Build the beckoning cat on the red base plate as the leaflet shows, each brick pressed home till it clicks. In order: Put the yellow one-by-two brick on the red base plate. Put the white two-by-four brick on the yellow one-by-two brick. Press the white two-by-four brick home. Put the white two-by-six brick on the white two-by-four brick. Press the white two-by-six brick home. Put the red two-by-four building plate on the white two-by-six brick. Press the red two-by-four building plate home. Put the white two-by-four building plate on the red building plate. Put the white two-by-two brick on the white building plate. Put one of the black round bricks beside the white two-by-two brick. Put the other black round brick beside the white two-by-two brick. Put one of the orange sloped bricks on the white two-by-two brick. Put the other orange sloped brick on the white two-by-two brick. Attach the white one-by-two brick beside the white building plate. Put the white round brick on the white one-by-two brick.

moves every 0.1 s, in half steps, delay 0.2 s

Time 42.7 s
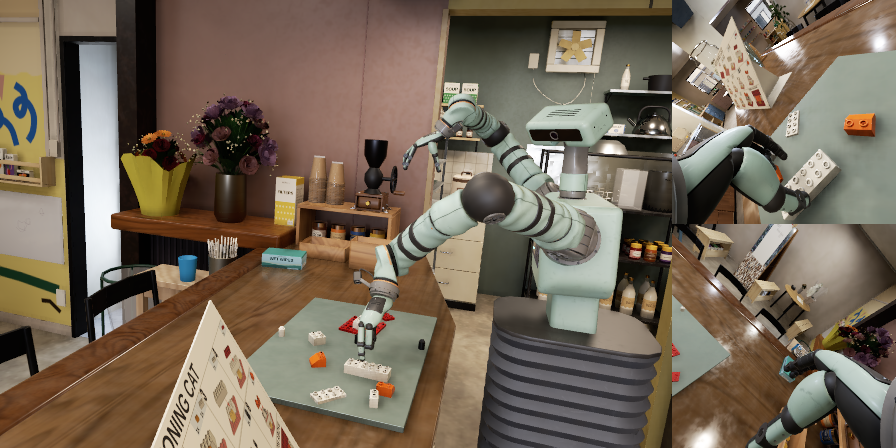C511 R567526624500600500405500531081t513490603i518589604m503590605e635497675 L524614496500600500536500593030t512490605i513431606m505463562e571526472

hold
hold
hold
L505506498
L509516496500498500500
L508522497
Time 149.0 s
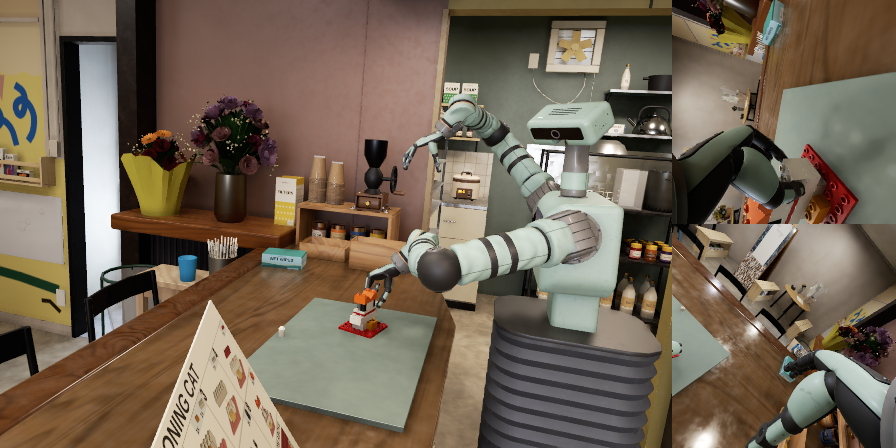C511 R567526625500600500405500531081t513490603i518589604m503590605e635497675 L532613567474588461583500445015t513480604i513442605m505462553e558568497

Lt500501500i499500500
L502500501t499501500i496499500
L504492502t500501500i499498500
L508482506t500501500i499498500
L513466514t500506500i500495500m500500501
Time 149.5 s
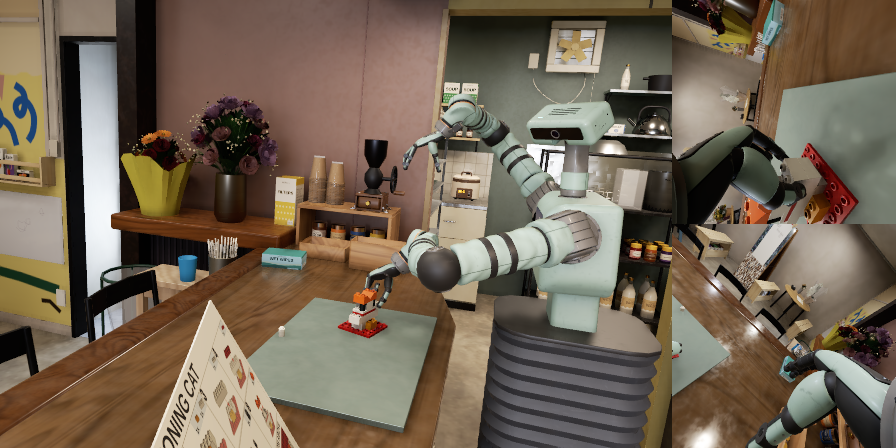C511 R567526625500600500405500531081t513490603i518589604m503590605e635497675 L532613568474588461583500445018t513482604i514441605m505462553e558568497

L515448519t500507500i500493500m500501505
L505436521t500505500i500495500m500500505
L488436514504498497500t500501500i500498500m500500505
L458452494507494495500m500500505
L429474472510492494500
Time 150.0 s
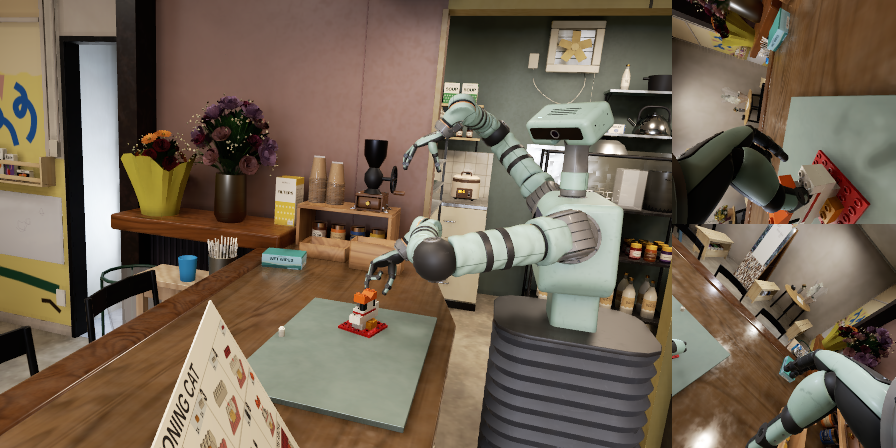C511 R567526625500600500405500531081t513490603i518589604m503590605e636497675 L534603571474588461583500445027t513488604i513434605m505463557e556562501

L406494455512490495500
L394506444513490493500m500500501
L391512440513490493500m500500501
L391514440514490496500
L390516442514490496500
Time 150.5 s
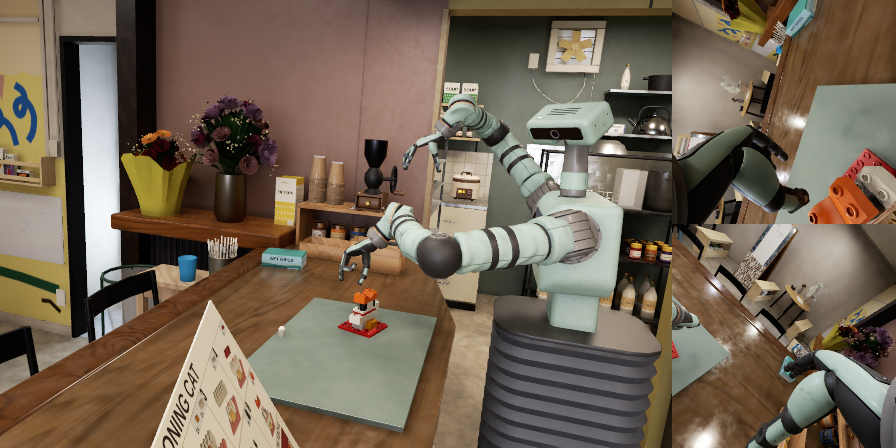C511 R567526625500600500405500531081t513490603i518589604m503590605e636497675 L517597566481592466587500450027t513488604i513434605m505463562e558560494

L390518442514490496500
L400528445513492498500
L414540448510492498500
L444544461
L473542479502498501500
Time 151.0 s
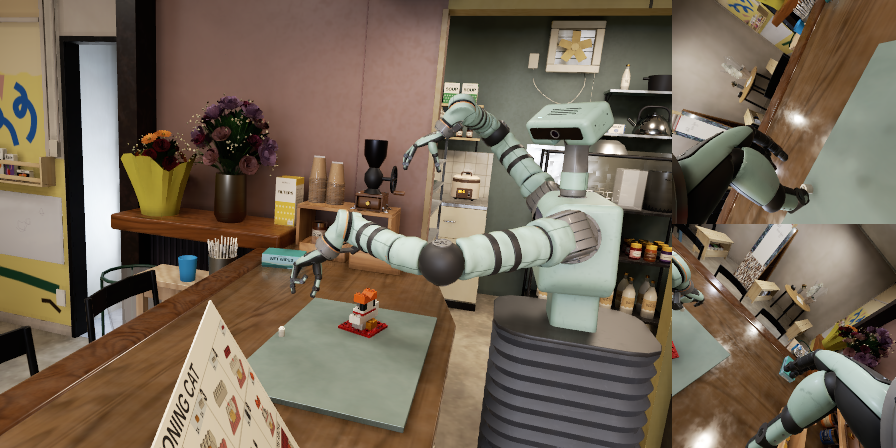C511 R567526625500600500405500531081t513490603i518589604m503590605e636497675 L484603549491597478591499459027t513488604i513434605m505463562e558563493

L490532488
L498520495
L502512496
L503506499
L504502500
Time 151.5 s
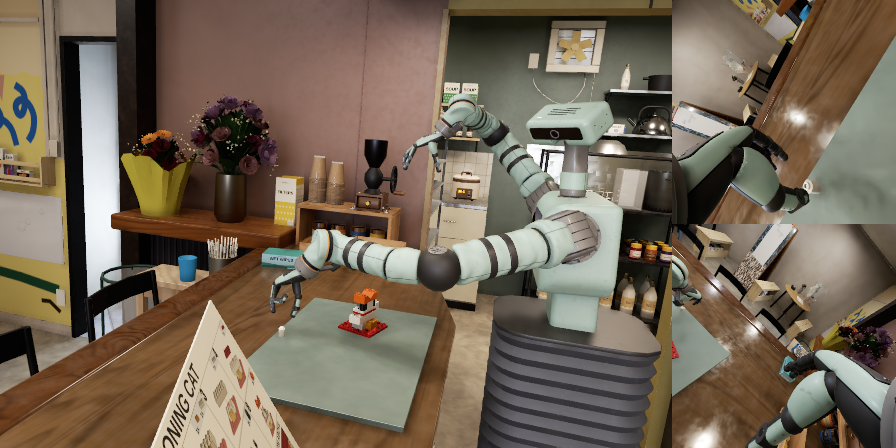C511 R567526624500600500405500531081t513490603i518589604m503590605e636497675 L475614543492598481592500462027t513488604i513434605m505463562e558567497

hold
hold
L502496501
hold
Lt500497500i500503500
L504498497t500495500i500505500
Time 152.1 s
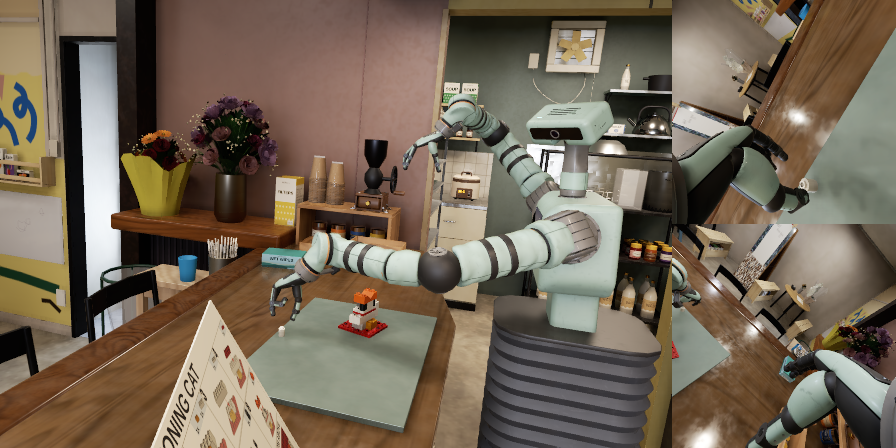C511 R567526624500600500405500531081t513490603i518589604m503590605e636497675 L475615542492598480592500462027t513488604i513434605m505463562e559568497

L506502494t500495500
L505506491t500495500i500504500
L503510490t500492499i500508499m500500499
L502516492t500499500i500502500m499500500
L503522495t500493498i500508498m500500499
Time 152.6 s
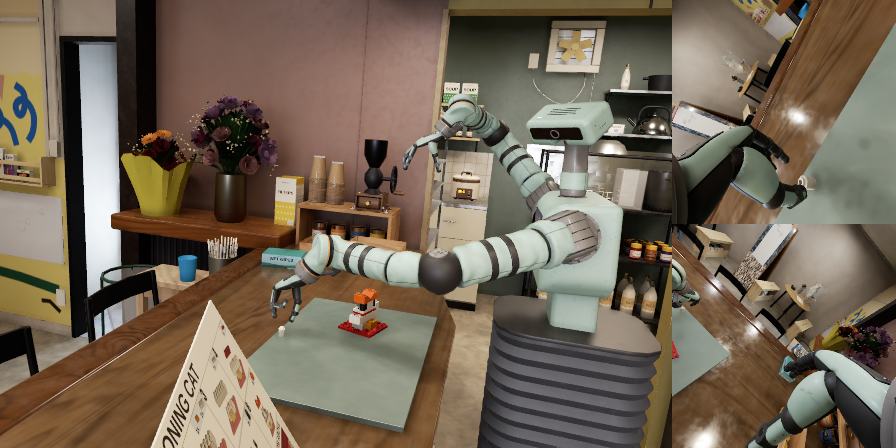C511 R567526624500600500405500531081t513490603i518589604m503590605e636497675 L475616542492598480592500462020t513483605i513438605m505463562e559569496

L502520496t500502500i500498500m500500501
L502516496
L502510496
L503504499
hold
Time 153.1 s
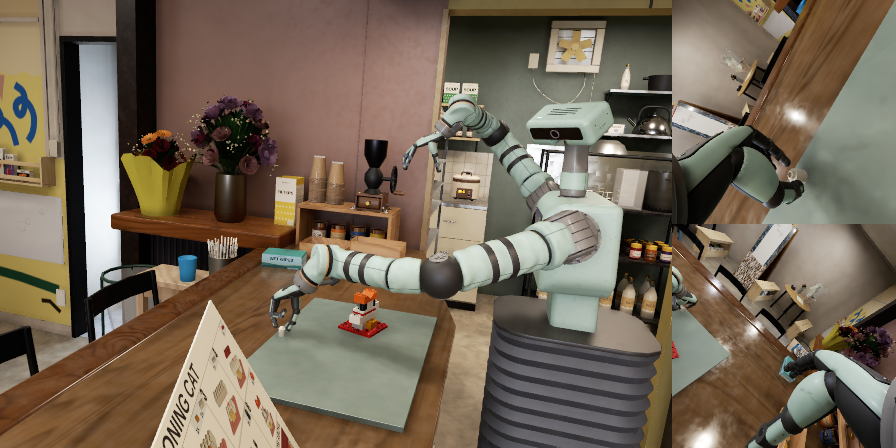C511 R567526624500600500405500531081t513490603i518589604m503590605e636497675 L475622540492598480592500462014t513479604i513442605m505463562e560571496

hold
hold
L503498499t500496500i500503500
hold
L503498499t500496500i500504500
Lt500497500i500503500
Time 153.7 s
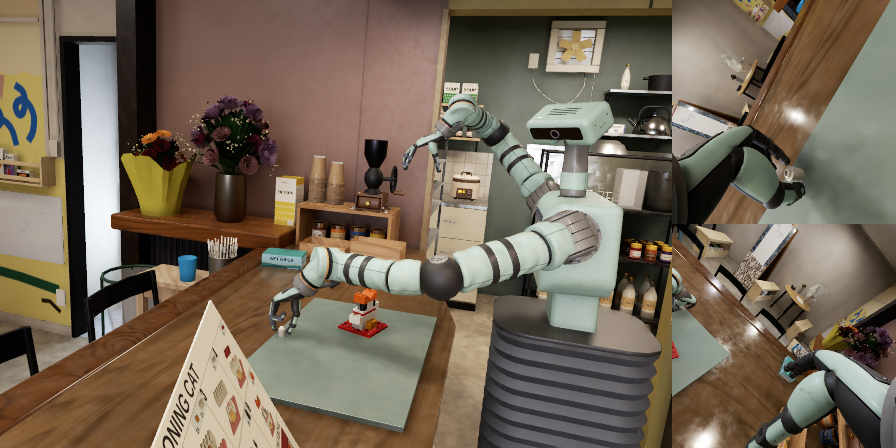C511 R567526624500600500405500531081t513490603i518589604m503590605e636497675 L475623539492598480592500462014t513479604i513442605m505463563e560572496

Lt500497500i500504500
Lt500497500
Lt500497500i500504500
Lt500497500i500504500
Lt500497500i500504500
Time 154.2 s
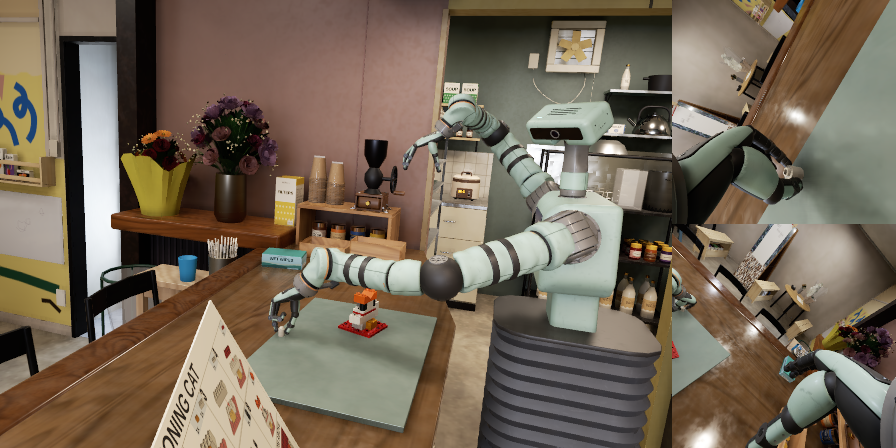C511 R567526624500600500405500531081t513490603i518589604m503590605e636497675 L475623539492598480592500462007t513474604i513447605m505463563e560572496

Lt500498499i500502499m500500499
L504488502t500494498i501506498m500500497
L506476506t500493498i501507498
L516454513t500492498i501507498m500500497
L530434520502502501500m500500497
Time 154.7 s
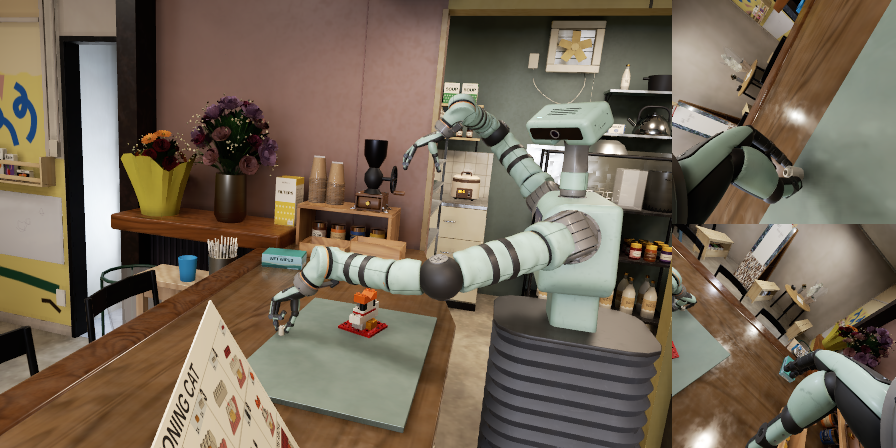C511 R567526624500600500405500531081t513490603i518589604m503590605e636497675 L475623539492598480592500462005t513474604i513449605m505463562e560572496

L559424534502506501500e501468469
L587424546500508500500t501493498i501507498m500500497
L604438551498510499500
L612450553499512497500
L614456554501512498500m500500498
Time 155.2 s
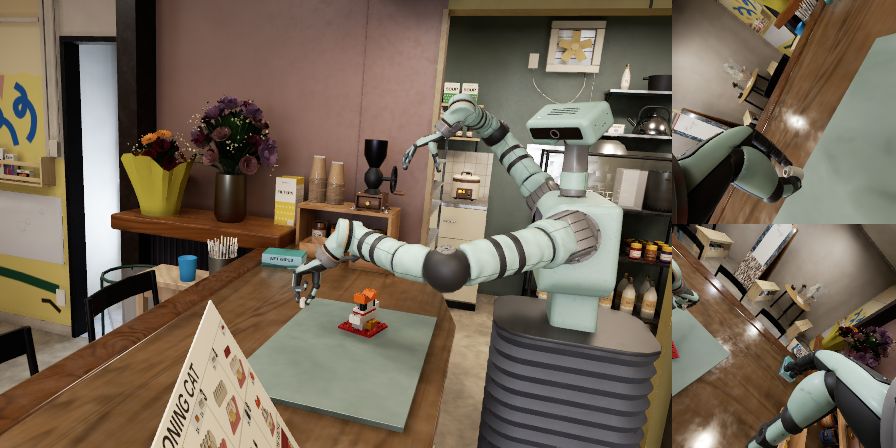C511 R567526624500600500405500531081t513490603i518589604m503590605e636497675 L490605548490598481591501458004t512473604i513449605m505463557e560565489

L617458553501512498500
L617460553499512497500
L615464552499512497500m500500498
L601486544499512497500
L581510531499510497500
